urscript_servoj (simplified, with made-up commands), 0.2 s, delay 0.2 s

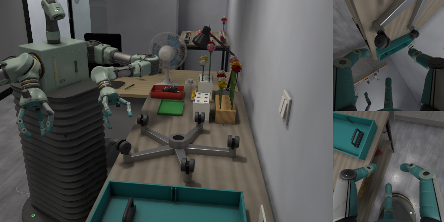R joints 111 77 -93 126 -147 113 -5, 463 -440 229, 51 -26 -82, -85 -31 -42, 60, tips 0 -38 147, 33 19 147, -33 19 146. L joints 86 11 -92 123 59 -100 19, 507 -110 172, 74 -41 -54, 55 83 12, 99, tips 0 58 146, 50 -29 147, -50 -29 147. Torso joints 302. Base. Camera 1391 -1060 742, -51 77 -39, 83 56 1
right: servoj([1.9410, 1.3463, -1.6288, 2.2032, -2.5628, 1.9667, -0.0932])
right: rq_move(147)
right: set_thumb([0.000, -0.038, 0.147])
right: set_index([0.033, 0.019, 0.147])
right: set_middle([-0.033, 0.019, 0.146])
left: servoj([1.5090, 0.1998, -1.5994, 2.1449, 1.0316, -1.7503, 0.3283])
left: rq_move(77)
left: set_thumb([0.000, 0.058, 0.146])
left: set_index([0.050, -0.029, 0.147])
left: set_middle([-0.050, -0.029, 0.147])
set_torso([0.302])
set_base([0.000, 0.000, 0.0000])

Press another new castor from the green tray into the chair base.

right: servoj([1.9384, 1.3454, -1.6260, 2.2031, -2.5634, 1.9678, -0.0934])
right: set_thumb([0.000, -0.038, 0.146])
right: set_index([0.034, 0.019, 0.147])
right: set_middle([-0.033, 0.019, 0.147])
left: servoj([1.6424, 0.1883, -1.5244, 2.0971, 1.3402, -1.7477, 0.2741])
left: rq_move(76)
set_base([0.000, 0.000, 0.0002])
